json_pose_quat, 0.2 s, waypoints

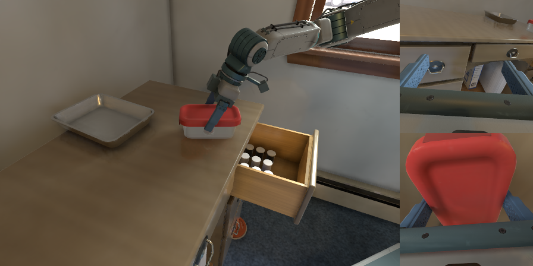R 499 -551 816, 39 -14 -91, 33 94 0, 97. L 745 184 803, 34 -94 -7, -93 -35 11, 110. Camera 721 -43 1155, -29 -76 -58, -94 35 2
{"right": {"position": [0.499, -0.551, 0.816], "rotation": [0.210, 0.164, 0.963, -0.037], "gripper": 0.097}, "left": {"position": [0.745, 0.184, 0.803], "rotation": [0.421, 0.622, -0.387, 0.535], "gripper": 0.110}}

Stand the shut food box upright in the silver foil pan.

{"right": {"position": [0.508, -0.557, 0.834], "rotation": [0.209, 0.171, 0.962, -0.038], "gripper": 0.087}, "left": {"rotation": [0.421, 0.621, -0.387, 0.536]}}
